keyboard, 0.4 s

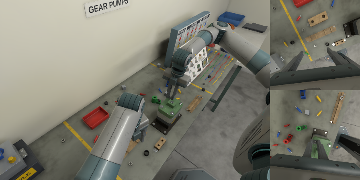R 231 627 611, 0 100 0, 81 0 -59, 20. L 3 606 299, 0 100 0, 83 -1 56, 108. Base. Camera 777, 3 69 72, 100 -4 0

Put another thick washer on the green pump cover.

R> d1 z15
